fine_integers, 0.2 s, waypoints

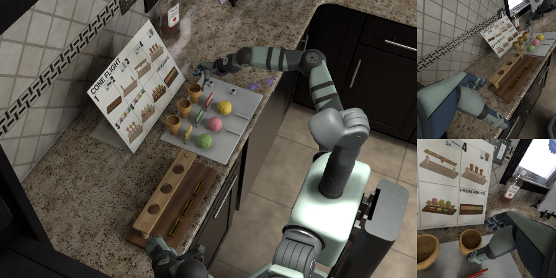R 649 -395 114, 31 32 -90, 72 -69 0, 70, tips 12 -1 105, 17 81 106, 3 82 105, -11 82 102. L 381 330 259, -14 -39 -91, -94 33 0, 81, tips 13 10 103, 18 -89 104, 3 -90 105, -11 -90 102. Base. Camera 64 819 1506, 25 -56 -79, -90 -43 2
64876,-39524,11351,-26638,-11401,-6250,6979,1237,-83,10507,1747,8136,10597,307,8176,10546,-1085,8197,10219,38133,33049,25862,16050,-22645,3460,8060,1261,1030,10331,1775,-8901,10426,336,-8950,10525,-1056,-9013,10209,0,0,0

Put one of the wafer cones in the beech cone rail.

65394,-38988,9782,-26634,-11323,-6254,6803,1237,117,10507,1752,8083,10542,307,8076,10546,-1085,7797,10219,38170,33072,25846,16053,-22649,3455,8060,1259,1026,10332,1775,-8897,10428,336,-8946,10526,-1057,-9014,10208,3,4,1
